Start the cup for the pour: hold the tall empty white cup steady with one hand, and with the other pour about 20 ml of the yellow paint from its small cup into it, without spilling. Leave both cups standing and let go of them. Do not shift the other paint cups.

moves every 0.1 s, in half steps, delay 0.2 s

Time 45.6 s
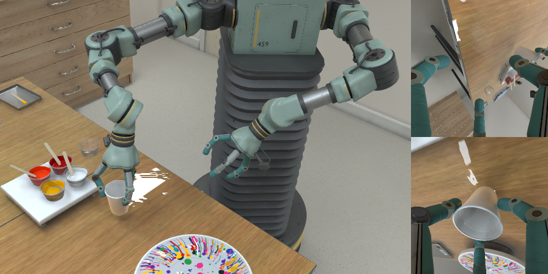C537 R443707466490596476599512505063t500461646i534519647m466520647e432640549 L516703498433573487480466408099t500558647i550471647m450471647e618627515

R457530473m505496499
R483530490
R498522500
R502510504
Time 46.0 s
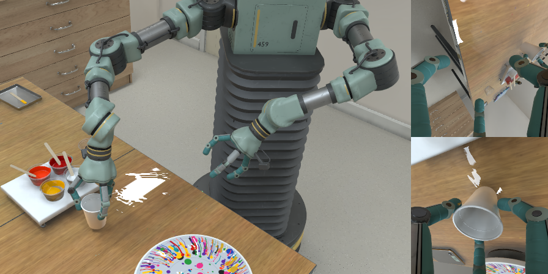C537 R435713461489596476599512503063t500461646i534519647m465519647e436643545 L516703498433573487480466408099t500558647i550471647m450471647e618627515

hold
R502498502t500503500i496498499m504497499
Rt500501500i499499500m501499500
Rt500499500i501500500m499500500
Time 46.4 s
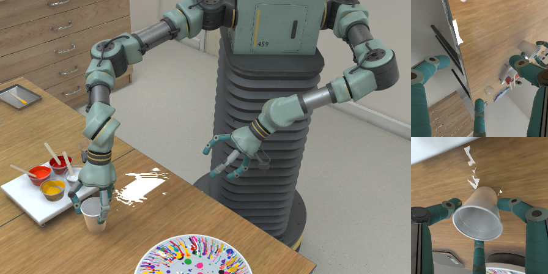C537 R435714461489596475599512503063t500461647i534519647m465519647e436644545 L517703498433573487480466408099t500558647i550471647m450471647e618627515

Rt500498500i502501500m498501500
Rt500497500i503502500m497502500
Rt500496500i504502500m496502500
Rt500491500i508505500m492505500
